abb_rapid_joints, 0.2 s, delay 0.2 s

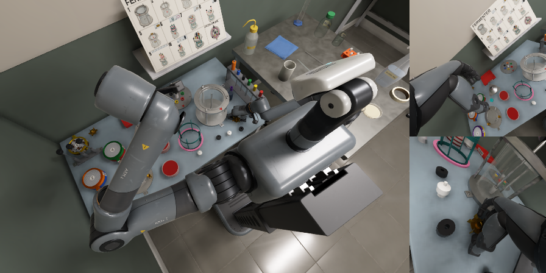R joints 20 62 -78 107 0 -23 55, 412 -150 -9, 1 1 -100, 75 66 1, 29, tips 17 15 108, 27 78 109, 6 44 75, -13 40 66. L joints 16 86 52 138 110 -114 54, 331 299 607, 0 0 -100, -100 0 0, 59, tips 17 -9 124, 27 -84 125, 6 -85 125, -16 -86 121. Torso joints 782. Base. Camera 8 293 1043, 35 -19 -92, -51 -86 -2
T_ROB_R: MoveAbsJ [20.5,62.5,-77.9,107.5,0.3,-22.6,55.1], vmax, fine, tool0;
T_ROB_R: g_MoveTo 29.4;
T_ROB_R: Set_thumb [17.3,15.0,107.7];
T_ROB_R: Set_index [26.8,78.2,109.0];
T_ROB_R: Set_middle [5.6,43.6,74.6];
T_ROB_R: Set_ring [-13.1,40.2,66.4];
T_ROB_L: MoveAbsJ [15.9,86.2,52.5,138.5,110.1,-114.3,54.0], vmax, fine, tool0;
T_ROB_L: g_MoveTo 59.5;
T_ROB_L: Set_thumb [17.1,-9.0,123.8];
T_ROB_L: Set_index [27.0,-84.5,124.8];
T_ROB_L: Set_middle [5.6,-85.4,124.6];
T_ROB_L: Set_ring [-16.0,-85.5,121.1];
Set_torso [781.9];
Set_base [0.0,0.0,0.0];

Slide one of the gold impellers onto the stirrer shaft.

T_ROB_R: MoveAbsJ [20.6,63.0,-77.9,108.5,0.5,-23.1,55.1], vmax, fine, tool0;
T_ROB_R: g_MoveTo 23.4;
T_ROB_R: Set_thumb [17.2,20.0,107.8];
T_ROB_R: Set_index [25.8,73.2,109.0];
T_ROB_R: Set_middle [5.6,43.4,74.7];
T_ROB_R: Set_ring [-13.2,40.3,66.1];
T_ROB_L: MoveAbsJ [15.9,86.3,52.5,138.5,110.1,-114.3,54.0], vmax, fine, tool0;
T_ROB_L: g_MoveTo 59.8;
T_ROB_L: Set_thumb [17.2,-8.7,123.8];
T_ROB_L: Set_index [27.1,-84.7,124.8];
T_ROB_L: Set_middle [5.6,-85.9,124.6];
T_ROB_L: Set_ring [-16.5,-85.3,121.1];
